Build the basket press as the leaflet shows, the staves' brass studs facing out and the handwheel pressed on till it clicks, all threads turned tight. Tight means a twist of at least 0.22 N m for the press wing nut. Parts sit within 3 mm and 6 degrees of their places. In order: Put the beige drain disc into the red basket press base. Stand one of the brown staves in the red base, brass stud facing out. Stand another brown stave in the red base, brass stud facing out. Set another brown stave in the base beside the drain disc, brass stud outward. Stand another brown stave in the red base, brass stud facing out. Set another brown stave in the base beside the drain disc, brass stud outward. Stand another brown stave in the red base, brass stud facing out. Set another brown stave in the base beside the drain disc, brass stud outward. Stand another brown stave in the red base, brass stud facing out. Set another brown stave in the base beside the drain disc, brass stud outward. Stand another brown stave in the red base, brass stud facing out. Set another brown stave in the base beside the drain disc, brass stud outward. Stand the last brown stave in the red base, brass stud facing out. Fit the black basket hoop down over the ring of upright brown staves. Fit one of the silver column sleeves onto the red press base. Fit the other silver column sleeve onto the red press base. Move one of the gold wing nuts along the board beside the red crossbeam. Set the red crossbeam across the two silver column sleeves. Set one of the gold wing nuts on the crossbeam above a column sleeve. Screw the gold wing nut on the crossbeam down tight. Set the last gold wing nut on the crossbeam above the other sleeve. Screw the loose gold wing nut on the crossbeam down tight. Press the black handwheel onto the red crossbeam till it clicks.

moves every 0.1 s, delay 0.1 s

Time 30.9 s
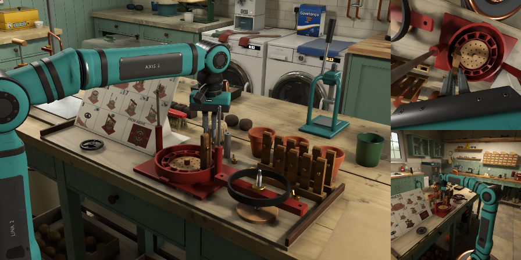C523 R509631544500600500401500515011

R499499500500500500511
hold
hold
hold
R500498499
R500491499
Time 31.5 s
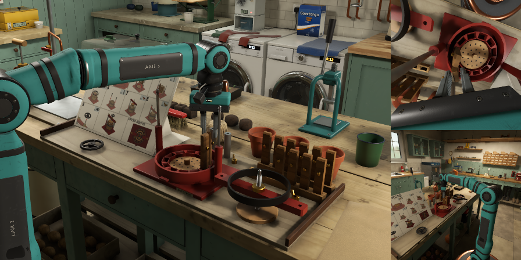C523 R509631544500600500401500515022

R500481499
R503467500502495500500
R509458502504489499512
R523462505507481499500
R537474508509475500500
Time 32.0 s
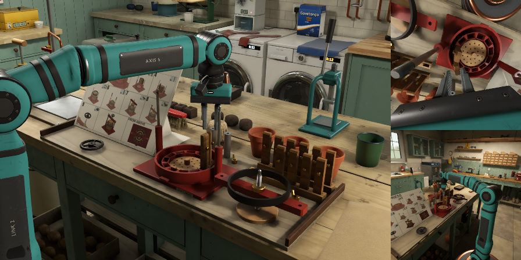C523 R510623544500600502401500511022

R550488511511469501500
R557497513513464503500
R560500513514461504500
R560501513515459506500
R559502512514460507500
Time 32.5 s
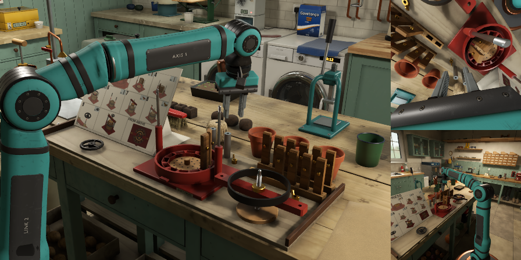C523 R531617549493598517407499464034

R557504511512463507500
R547513508510468507500
R534524506507474506500
R519530503505482505500
R508527502
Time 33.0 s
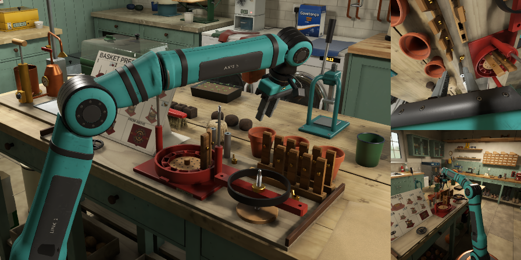C523 R550620553475594524431500428034

R501518501501495501500
hold
hold
R499500500500500500500
hold
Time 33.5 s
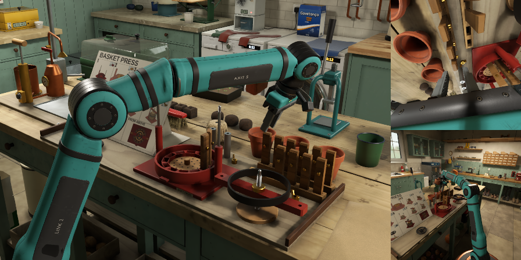C523 R552628553471593523438500422034

hold
R498506500
R497512501
R497518501500501500500
R498519501
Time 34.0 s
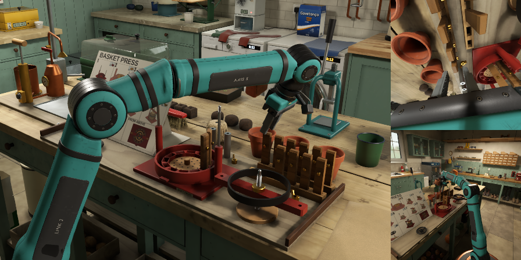C523 R552631553470593524438500422034

R498517500
R499513500500500499466
hold
hold
R499500500500500500500
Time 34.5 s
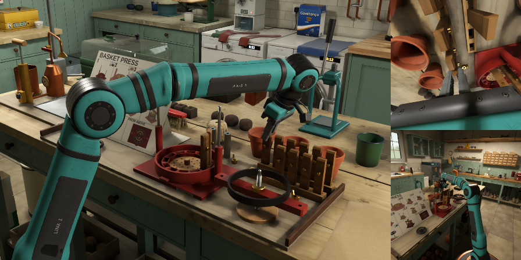C523 R551636553471593524437500422011

R499498500
R499488500
R499477500500501500500
R498469500500507500500
R497468500500515500500
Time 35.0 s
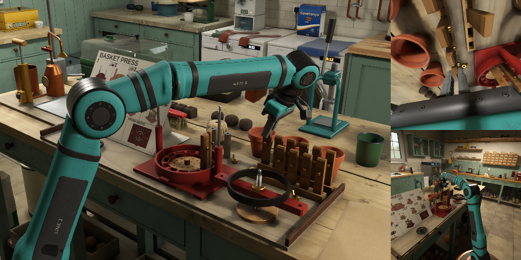C523 R551633553471593524437500423011

R492471502500528500500
R488473503500539500500
R483477503500548500500
R481480503500552499500
R480485502500554499500
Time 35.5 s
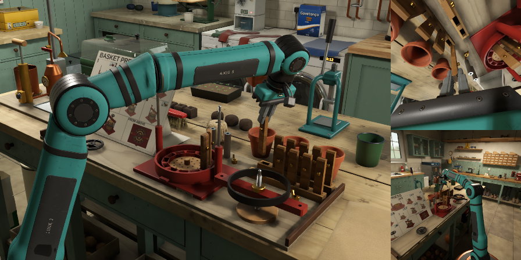C523 R548622554483593533409499458011

R481488502500554499500
R481490500500555499500
R482492499500555499500
R482493499500555499500
R482494498500555499500
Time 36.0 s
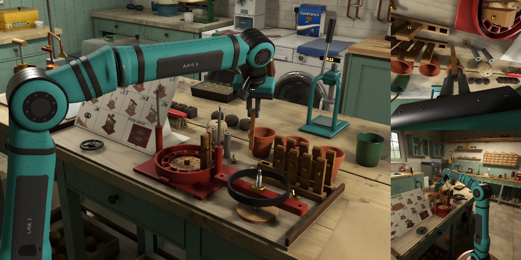C523 R541618555511593535405499531011

R482494498500555499500
R481494497500555500500
R480495497500555500500
R480495496500555500500
R479496495500555499500
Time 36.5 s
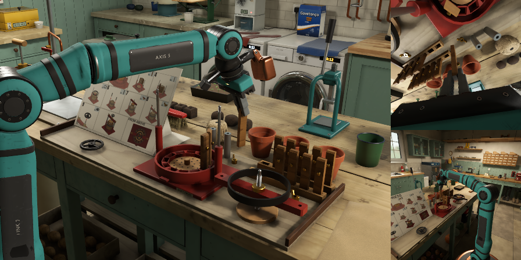C523 R533617554533593516458499591011

R478496495500555499500
R477497495499555499500
R476498496499555500500
R474498496499555500500
R472499496500555500500
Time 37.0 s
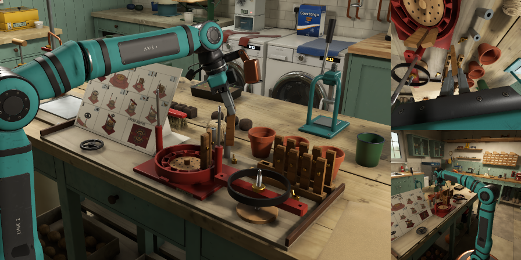C523 R525616552536593491525500597011

R470499496500555500500
R467500496500554501500
R467501497499549501500
R469504498499542501500
R477511499499530501500
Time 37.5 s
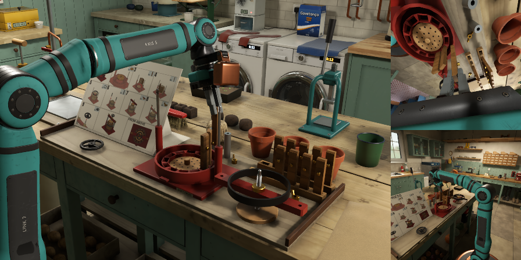C523 R513616551522593469583499556011

R485518499500519501500
R492522499
R496521499
R498515499
hold
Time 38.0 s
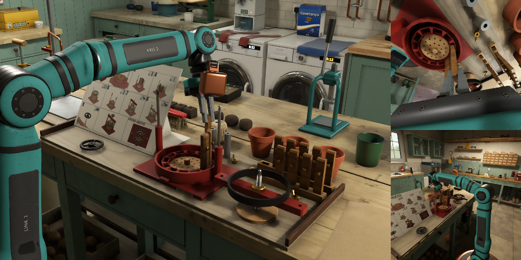C523 R509624551514593465593500537011

hold
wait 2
R499499498500501500500
R499499497
R499500497
R499501498
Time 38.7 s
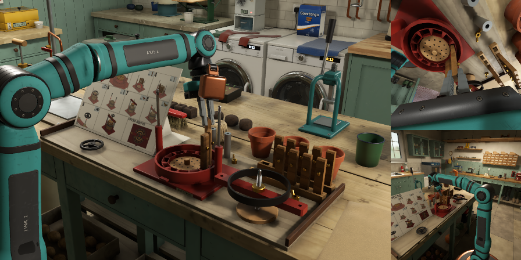C523 R508625551513593465593500536011

R499503499
R500505499
R500506499
R500506499
R499506499
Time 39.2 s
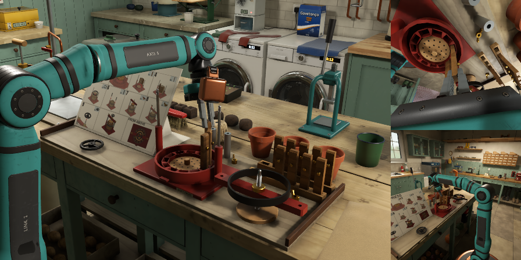C523 R509627551513593465593500536011

R499505499
R499505499
R499505499
R499506499
R499506499
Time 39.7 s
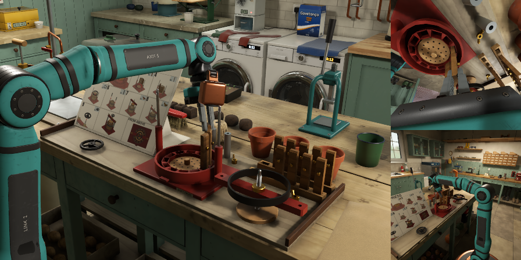C523 R508630551513593465593500536011

R499505499
hold
hold
R500499499
hold
hold
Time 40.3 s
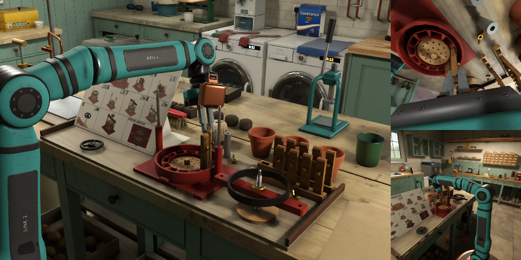C523 R508631551514593465593500536011

hold
hold
R499499499
R499499499500500500511
hold
hold
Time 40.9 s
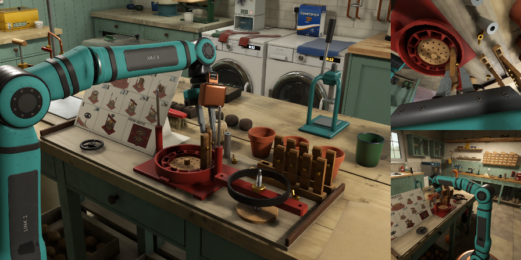C523 R508631551513593465593500536022

hold
R499494499
R499483499
R502471499
R507459498
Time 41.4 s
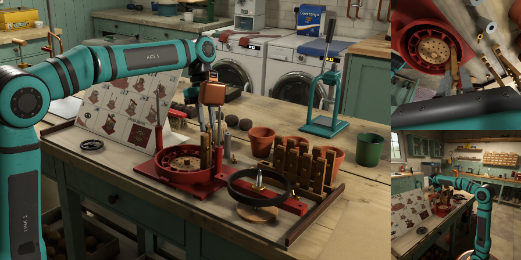C523 R508629551513593465593500536022

R519459497501499500500
R534468495502495500500
R551482493504489501512
R566493492505482503500
R575499491507476504500
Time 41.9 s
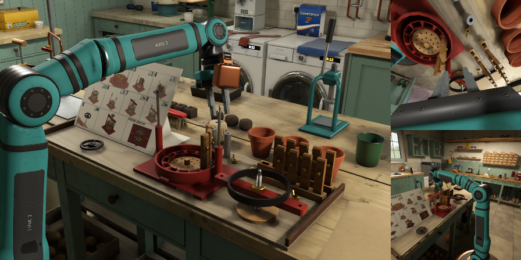C523 R520616550515594468591500542034

R579501492508472505500
R578502492508472504500
R574504492507474504500
R564510492505479503500
R549522494504486502500
